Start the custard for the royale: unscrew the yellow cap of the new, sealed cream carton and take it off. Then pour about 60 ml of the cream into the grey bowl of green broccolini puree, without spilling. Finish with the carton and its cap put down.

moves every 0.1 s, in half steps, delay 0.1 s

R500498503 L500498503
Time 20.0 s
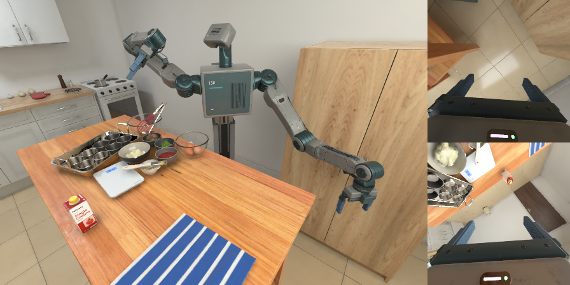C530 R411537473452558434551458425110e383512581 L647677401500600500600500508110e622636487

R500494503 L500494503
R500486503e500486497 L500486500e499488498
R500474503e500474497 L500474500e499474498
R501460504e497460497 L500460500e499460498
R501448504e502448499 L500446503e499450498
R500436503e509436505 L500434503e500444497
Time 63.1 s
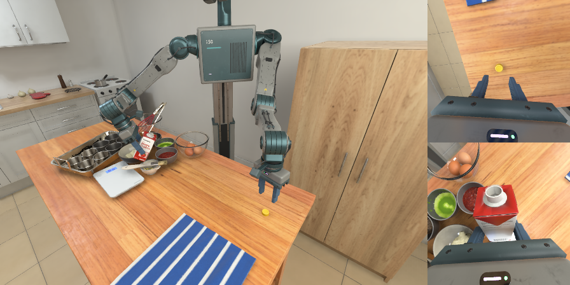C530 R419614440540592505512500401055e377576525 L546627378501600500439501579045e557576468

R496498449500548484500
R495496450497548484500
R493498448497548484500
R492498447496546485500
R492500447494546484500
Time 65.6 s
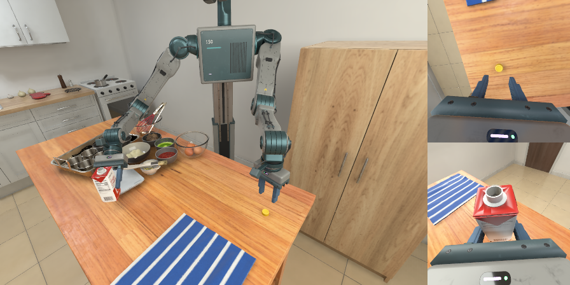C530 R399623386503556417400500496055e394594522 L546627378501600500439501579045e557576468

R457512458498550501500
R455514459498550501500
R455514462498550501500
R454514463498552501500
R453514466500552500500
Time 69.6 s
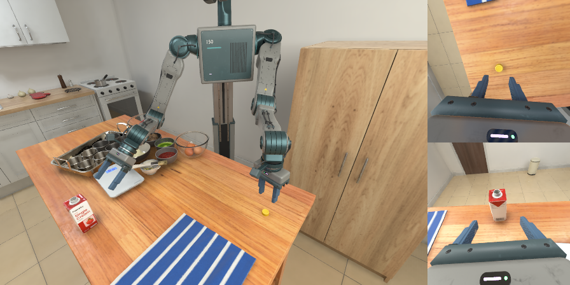C530 R396617391450556434420500560095e414606515 L546627378501600500439501579045e557575468

hold
hold
hold
hold
hold
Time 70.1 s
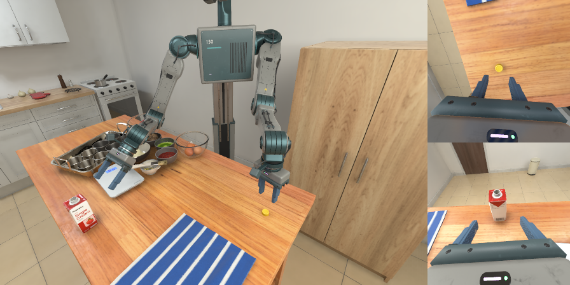C530 R396617391450556434420500560095e414606515 L546627378501600500439501579045e557576468

hold
hold
hold
hold
hold
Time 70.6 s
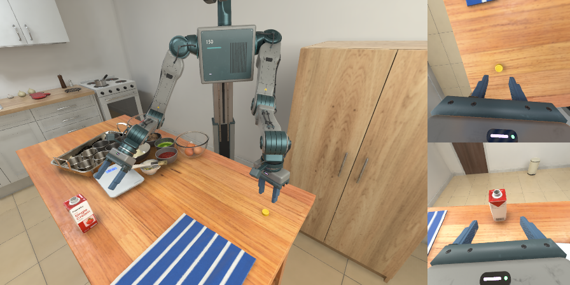C530 R396617391450556434420500560095e414606515 L546627378501600500439501579045e557576468

hold
hold
hold
hold
hold
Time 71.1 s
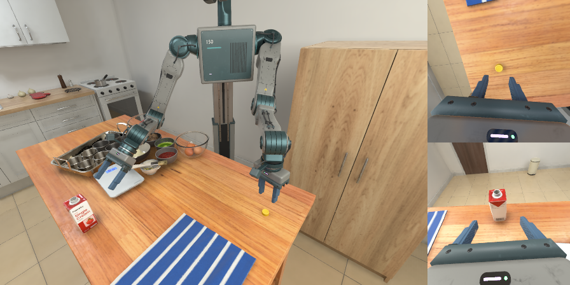C530 R396617391450556434420500560095e414606515 L546627378501600500439501579045e557576468

done
